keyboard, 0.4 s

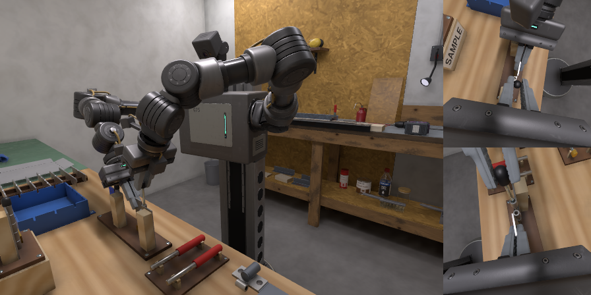R -242 312 631, 43 80 -42, -70 0 -72, 2. L -204 237 589, -38 85 37, 69 0 72, 14. Base. Camera 406, -1 25 97, 100 3 0

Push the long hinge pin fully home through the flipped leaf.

R> d2 s2 x2 L> r31 x6
